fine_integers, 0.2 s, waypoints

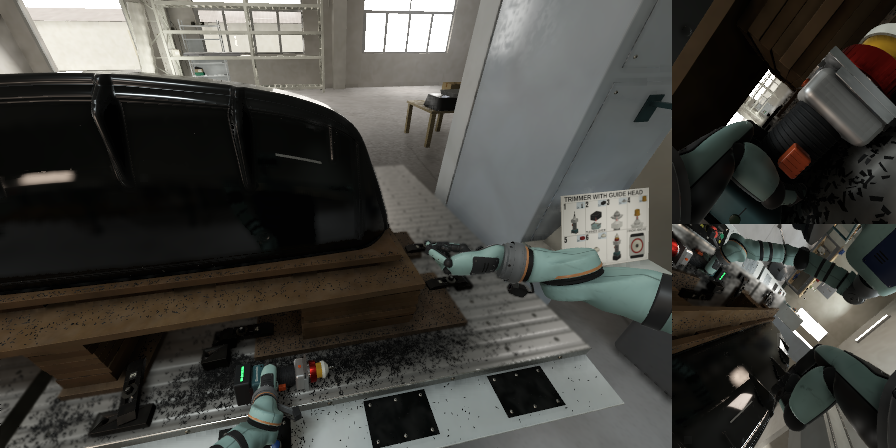R 491 -80 543, 76 64 -9, -64 77 0, 0, tips 18 37 67, 15 40 105, 5 36 63. L 425 284 23, 36 21 -91, -84 -35 -41, 18, tips 11 -11 103, 18 -47 106, 4 -37 104. Base. Head 11 34. Camera 78 17 851, 81 16 -56, 20 -98 0
49065,-7989,54317,-5767,15833,5277,0,1753,3705,6734,1487,3974,10451,503,3643,6270,42480,28359,2299,-22932,15094,-2700,1835,1144,-1124,10312,1838,-4713,10554,351,-3725,10359,0,0,0,1997,5989

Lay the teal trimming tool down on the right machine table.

49100,-7989,54318,-5768,15834,5279,0,1752,3714,6707,1485,3924,10427,501,3592,6297,42339,28262,1549,-23036,15300,-2637,257,1044,-4224,9612,1538,-2313,9454,451,-2625,9659,1,8,-1,1990,5987
